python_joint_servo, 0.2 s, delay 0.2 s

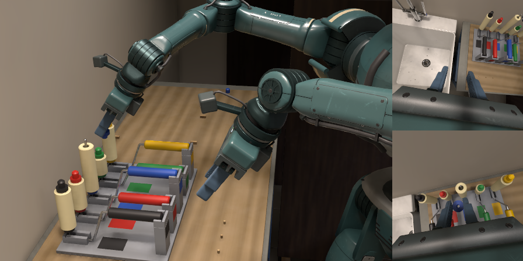R joints 104 48 -106 89 -112 74 75, 611 -327 243, 47 -27 -84, -50 -87 -1, 24. L joints 123 39 -110 109 -84 56 35, 506 84 323, 44 -31 -84, -58 -82 0, 44. Torso joints 476. Base. Camera 758 752 807, -29 -83 -48, -94 34 -2
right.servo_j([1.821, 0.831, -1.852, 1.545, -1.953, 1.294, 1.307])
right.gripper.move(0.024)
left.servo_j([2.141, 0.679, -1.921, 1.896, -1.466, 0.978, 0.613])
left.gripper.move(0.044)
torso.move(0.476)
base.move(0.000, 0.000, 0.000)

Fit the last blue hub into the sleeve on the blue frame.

right.servo_j([1.792, 0.829, -1.846, 1.428, -1.944, 1.237, 1.209])
right.gripper.move(0.000)
